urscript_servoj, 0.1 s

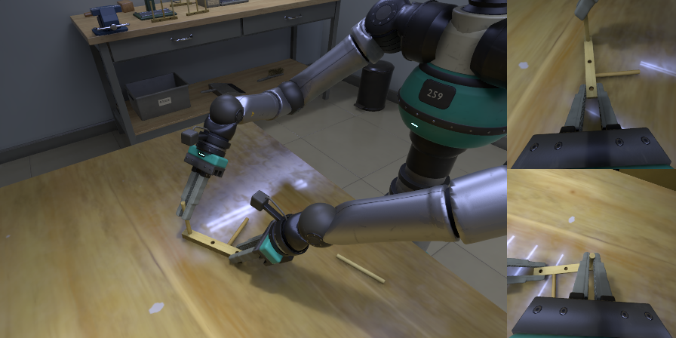R joints 38 32 -29 90 -140 68 7, 583 -174 82, 64 22 -74, 33 -94 0, 7. L joints 84 20 -120 78 -87 14 -2, 519 -66 16, 35 -61 -71, -87 -50 0, 19. Torso joints 170. Camera 695 302 551, -41 -68 -61, -84 54 -3
servoj([0.6671, 0.5551, -0.5054, 1.5727, -2.4432, 1.1851, 0.1146]) # right
rq_move(233) # right
servoj([1.4741, 0.3474, -2.0863, 1.3670, -1.5261, 0.2417, -0.0310]) # left
rq_move(193) # left
set_torso([0.170])

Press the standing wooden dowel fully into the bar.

servoj([0.6598, 0.5509, -0.5111, 1.5573, -2.4457, 1.1745, 0.1100]) # right
rq_move(253) # right
servoj([1.4688, 0.3485, -2.0811, 1.3637, -1.5188, 0.2420, -0.0434]) # left
rq_move(254) # left
